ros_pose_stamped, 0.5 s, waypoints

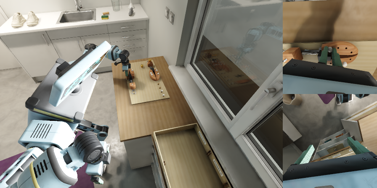R 361 -355 295, 0 0 -100, 0 100 0, 110. L 340 517 62, 0 0 -100, 1 100 0, 15. Base. Camera 544 -526 945, -5 67 -74, 100 4 -2
right_pose: {position: {x: 0.3606, y: -0.3548, z: 0.2945}, orientation: {x: 0.000, y: 1.000, z: 0.000, w: 0.002}}
right_gripper: {position: 0.1100}
left_pose: {position: {x: 0.3404, y: 0.5166, z: 0.0619}, orientation: {x: -0.007, y: -1.000, z: -0.002, w: 0.000}}
left_gripper: {position: 0.0146}
base: {forward: 0.0000, left: 0.0000, turn_left: 0.000}

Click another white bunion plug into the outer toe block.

right_pose: {position: {x: 0.3621, y: -0.3531, z: 0.2947}, orientation: {x: 0.001, y: 1.000, z: 0.000, w: 0.001}}
left_pose: {position: {x: 0.3406, y: 0.5168, z: 0.0619}, orientation: {x: -0.006, y: -1.000, z: 0.001, w: 0.002}}
left_gripper: {position: 0.0293}
base: {forward: 0.0004, left: -0.0003, turn_left: -0.001}
